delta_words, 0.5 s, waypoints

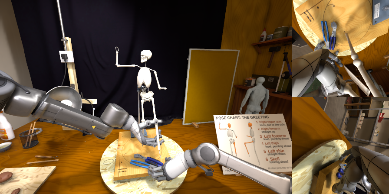R 72 467 452, -44 53 72, -77 20 -61, 84, tips 11 3 133, 25 100 135, -4 106 135, -14 99 132. L 65 304 500, 96 -1 28, -6 -98 19, 44, tips 11 -6 135, 25 -83 136, 5 -48 124, -4 -93 134. Base. Head 0 15. Camera 541, 0 26 96, 100 0 0

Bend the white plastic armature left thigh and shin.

R right 4 down 18 away 1 tipaway 1 tipright 4 close 14t500500500i499490501m523493501r502501500 L right 8 up 8 near 19 tipnear 18 cw 2 tipright 4 close 14t504477500i500500499m500505498r491520500 B500500500
